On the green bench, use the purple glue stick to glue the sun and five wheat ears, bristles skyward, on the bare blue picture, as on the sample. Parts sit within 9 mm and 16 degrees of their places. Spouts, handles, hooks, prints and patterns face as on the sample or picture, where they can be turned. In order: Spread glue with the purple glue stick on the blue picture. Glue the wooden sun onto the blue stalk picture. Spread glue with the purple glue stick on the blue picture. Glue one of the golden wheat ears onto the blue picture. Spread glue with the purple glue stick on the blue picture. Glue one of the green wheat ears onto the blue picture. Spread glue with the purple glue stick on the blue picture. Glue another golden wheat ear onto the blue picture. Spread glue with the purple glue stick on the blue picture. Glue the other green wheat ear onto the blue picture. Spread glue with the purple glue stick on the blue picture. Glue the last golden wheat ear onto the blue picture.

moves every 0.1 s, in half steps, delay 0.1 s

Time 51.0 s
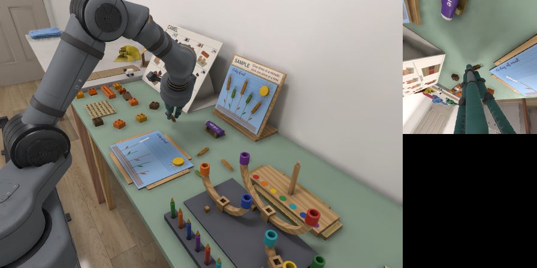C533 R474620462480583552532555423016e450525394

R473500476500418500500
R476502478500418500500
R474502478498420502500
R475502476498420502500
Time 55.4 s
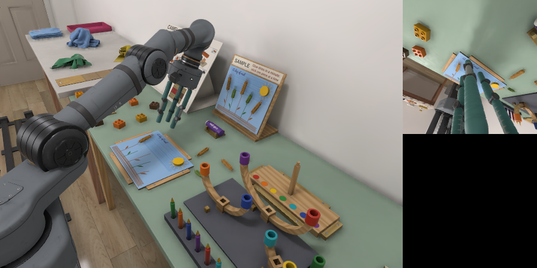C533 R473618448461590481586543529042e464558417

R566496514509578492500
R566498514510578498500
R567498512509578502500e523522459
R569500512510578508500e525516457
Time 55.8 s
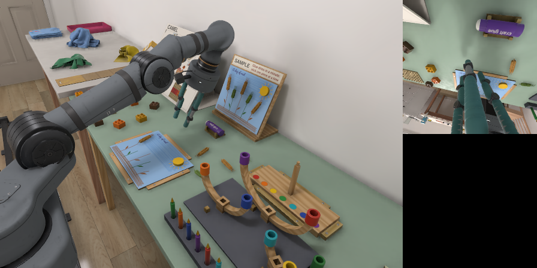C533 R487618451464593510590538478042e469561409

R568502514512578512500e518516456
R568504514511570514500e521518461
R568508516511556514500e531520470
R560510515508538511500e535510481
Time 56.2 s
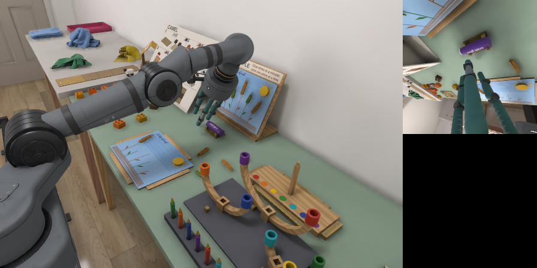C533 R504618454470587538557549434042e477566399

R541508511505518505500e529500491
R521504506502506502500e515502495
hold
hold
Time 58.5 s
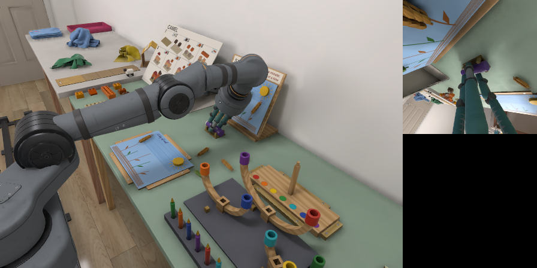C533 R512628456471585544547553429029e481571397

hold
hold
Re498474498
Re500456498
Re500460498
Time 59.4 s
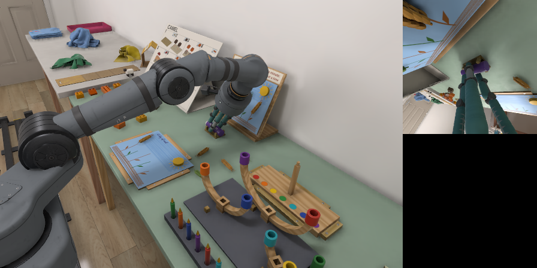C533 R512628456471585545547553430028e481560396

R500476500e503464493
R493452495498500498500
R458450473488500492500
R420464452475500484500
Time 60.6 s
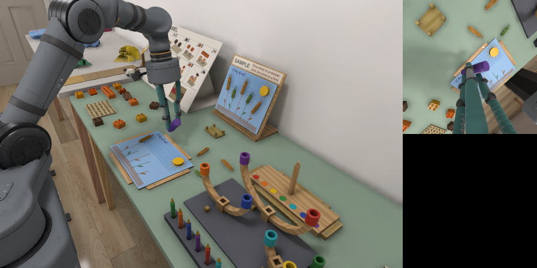C533 R474614437514597479553475419028e429529406

R413514467453500468500e416540554
R420520466463500476500e426542540
R440520471477502486500e451526523
R464516480491502494500
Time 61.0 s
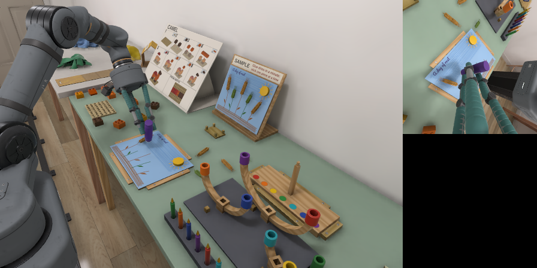C533 R455616430535578448544438435028e411536416

R484510491
hold
R498500500
R500500500
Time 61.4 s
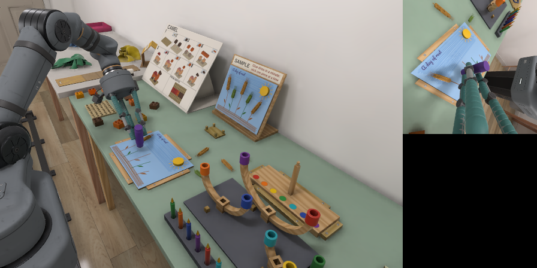C533 R450618427537575445541434437028e407537417

hold
R500510502
R499520504
R503520506
R507512507
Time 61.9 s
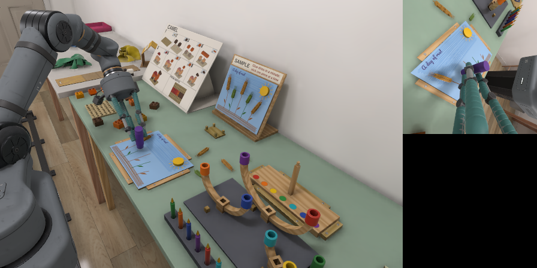C533 R450621428536575445541434437028e408538418

R515508514500498500500
R524508520
R524508520
R523508516
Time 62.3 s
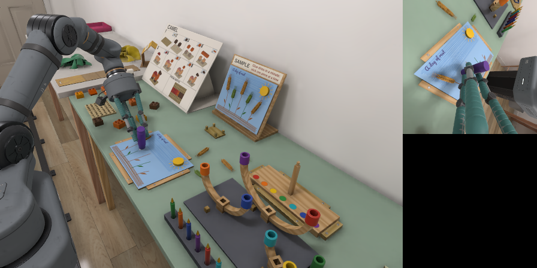C533 R452621430536574443541433439028e411541421

R519508513
hold
hold
R512484508
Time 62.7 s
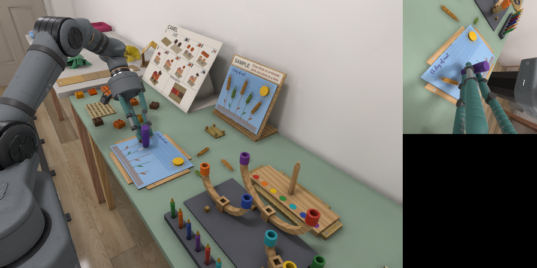C533 R454621431536574443541433438028e412542422

R523462514506498501500
R549458523516500509500
R578470534530500519500
R589488532540500529500
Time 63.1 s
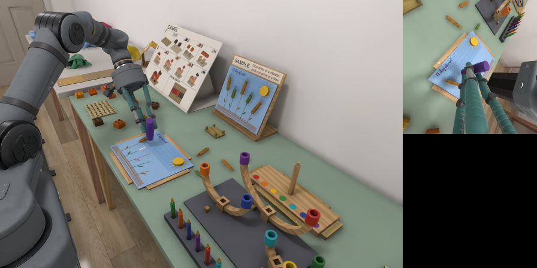C533 R459615435535578449543438435028e416538419

R584496527549500534500
R580498526553500533500e579478443
R578500526553500533500
R576504528553500533500
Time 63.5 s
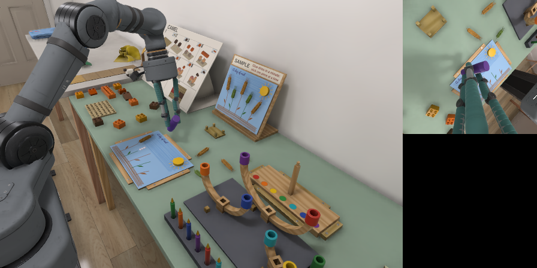C533 R478614441514597478554474420028e434533409

R577508530553500533500
R577510532553500533500
R578510534553500533500
R581508540550500529500
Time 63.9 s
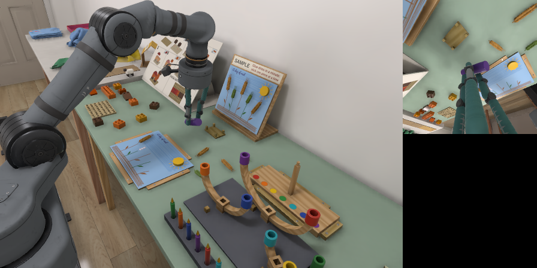C533 R494615447488598516554520418028e456535400

R579508542544500526500
R559518534527500515500
R537528524513502506500
R513534516
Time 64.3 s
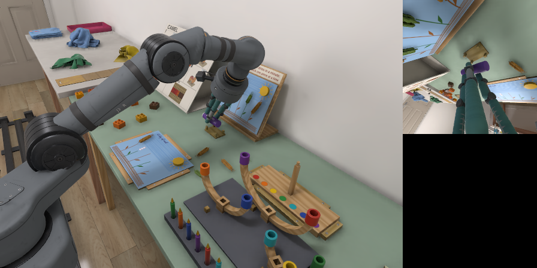C533 R511619455471585543547552429028e481550395

R503540506
R500536500
R500524500
R498512500
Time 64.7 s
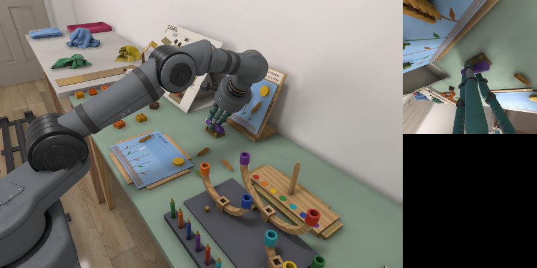C533 R512626457471585545547553429028e482553396

hold
hold
hold
hold
R500500500500500500510
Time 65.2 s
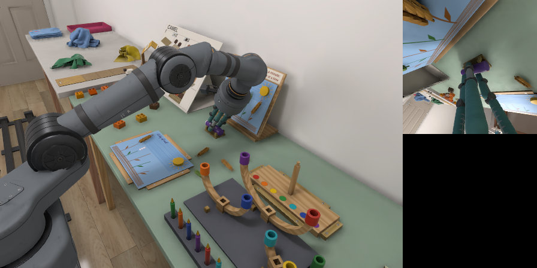C533 R512627457471585544547553429028e482554396

hold
hold
hold
R500496500
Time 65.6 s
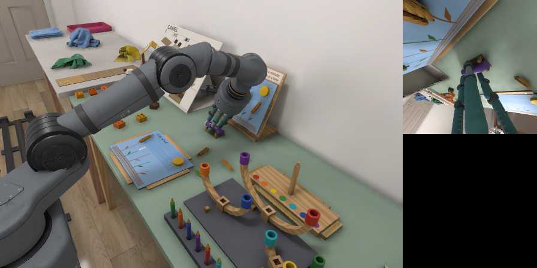C533 R512627457471585544547553429038e482554396

R500476500e498498500
R499454494498500500500
R492450467494506503500
R484458436489518504503
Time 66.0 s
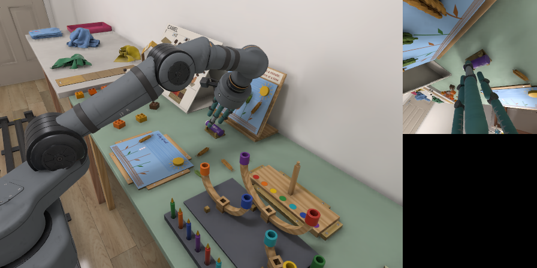C533 R511621455471585544546552428038e481552395

R480478414475538509503
R475498407461558511500
R477510409457568512500
R475512409457572510500
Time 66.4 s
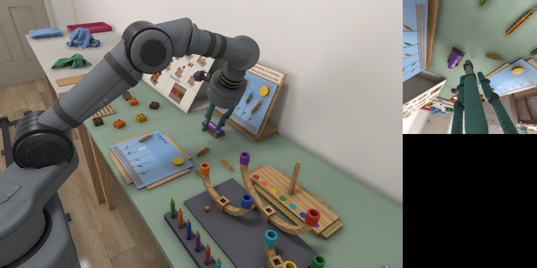C533 R507617437479592534515538409041e471539389

R477512409458574506500
R477510411462576501500
R477510411465578496500
R477514411466574494500e439484487
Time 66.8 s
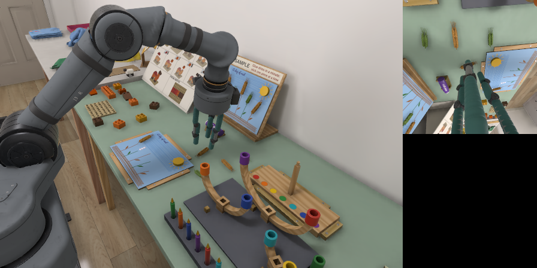C533 R502619417491598516460511409041e457531385

R478520417472562493500e449494487
R482522426480546493500
R488520445489526496500
R492516467494510499500
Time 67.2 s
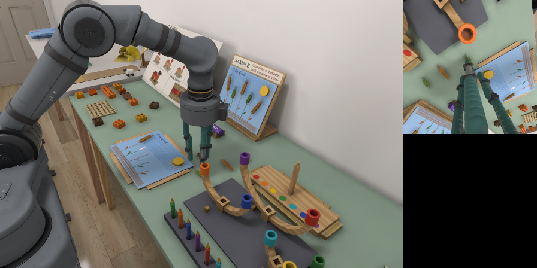C533 R498623400500600502426501433041e446528381

R495510485
hold
R500500500500500500500
hold
R500502500
R500518500
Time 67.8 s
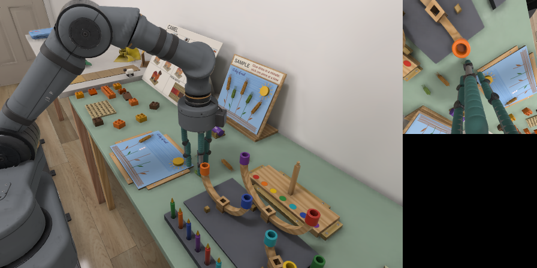C533 R497624397500600500425500434041e445528380

R500532500
R500532500
R500522500500502500500
R500510500
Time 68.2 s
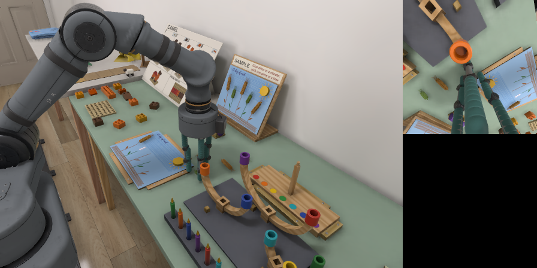C533 R497630397500600500425500434041e447530381

hold
hold
R500504500500500498477
hold
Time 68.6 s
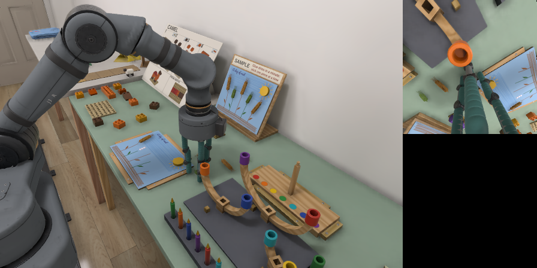C533 R497631397500600500424500435041e447530380

hold
hold
hold
hold
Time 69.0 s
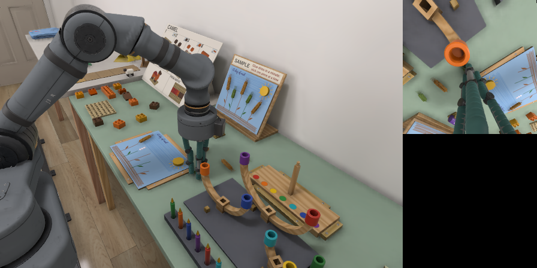C533 R497631397500600500424500435021e446530381

R498486500
R494460503
R475450517500484500500
R441464542500456500500
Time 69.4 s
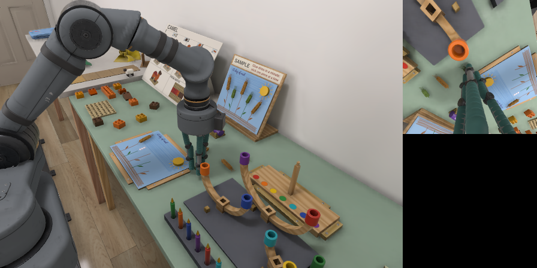C533 R496625398501600500425501434020e445529380

R421482555498430500500
R420494553498414500500
R428500548498406500500
R430500550500402500500
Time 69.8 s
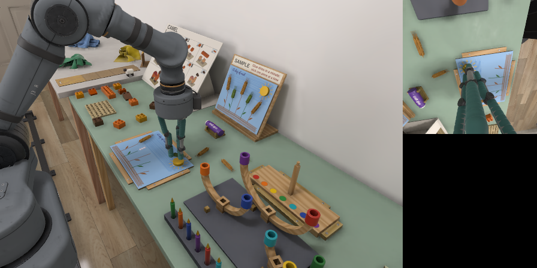C533 R480622409501600500472500404020e433523383

R428500552500402502500e458500516
R428500552500402502500
R428504550500414502500
R426510552500438500500
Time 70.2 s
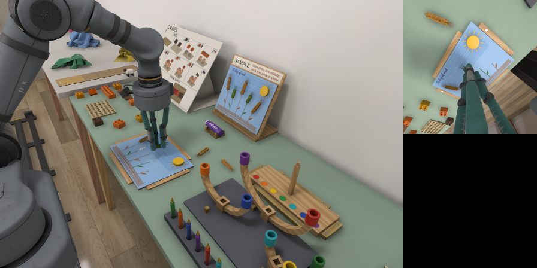C533 R464622420501600500544500410020e423522386

R437518544500464500500
R460522526
R486518511500498502500
R496510503
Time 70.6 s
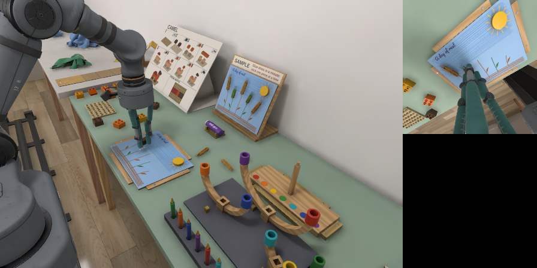C533 R453626428501600499564499423020e417523390

hold
hold
hold
R502508498500504500500
R502516498500506500500
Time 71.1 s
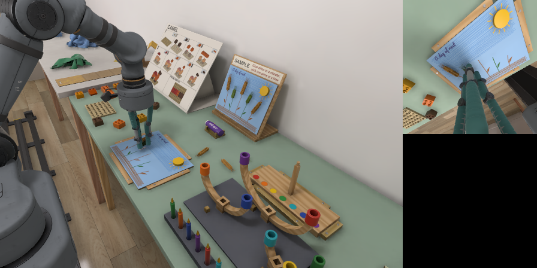C533 R453626428500600500564500423020e417523391

R500518498500504500500
R502514500
R500508500
hold
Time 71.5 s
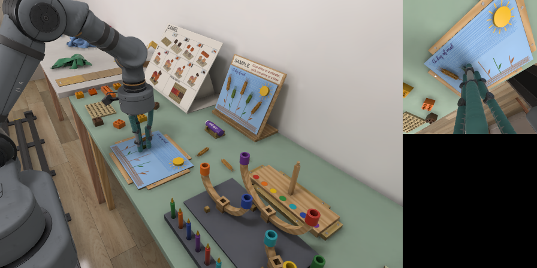C533 R453629428500600500562500421020e418524391

hold
R500504500
R500502500500500500511
hold
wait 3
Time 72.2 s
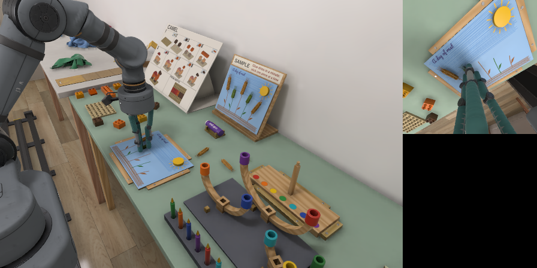C533 R453629428500600500562500421020e418524391

hold
hold
hold
R502496500
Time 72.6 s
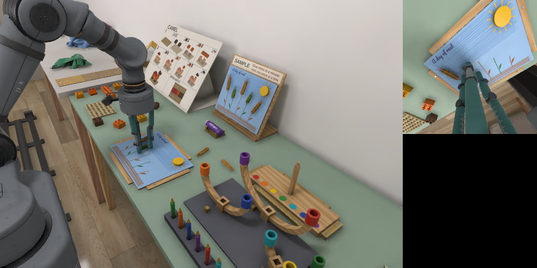C533 R453630428500600500562500421031e418524391

R500474500
R507452503500500500511
R538448519505500503500
R574458537509502506500
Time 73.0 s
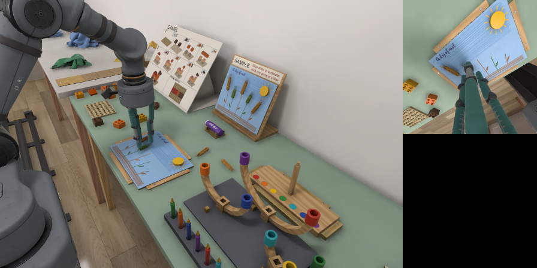C533 R454623429500600501562500422034e417522390

R601476548517504513500
R610490553526504520500
R615496552533506522500e623548508
R618498553535506522500
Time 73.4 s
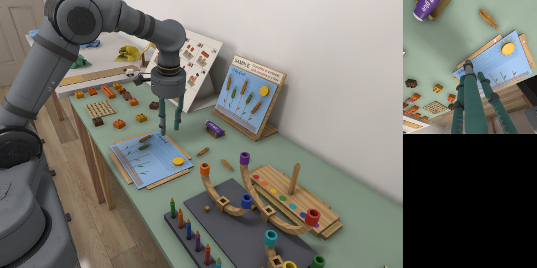C533 R476618439489598515559518421042e435526394

R616498554535506522500
R614502554535506522500
R603508548528504517500
R585510541521502512500
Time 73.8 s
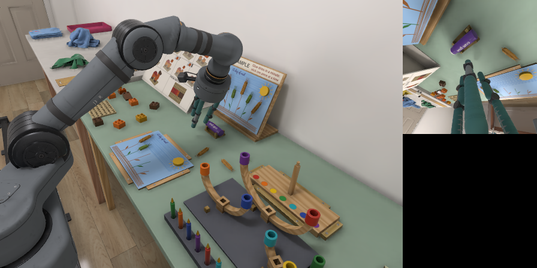C533 R503618451473588538549547427042e471543395

R558510530513502506500
R538508517
R516502511504502499500
hold
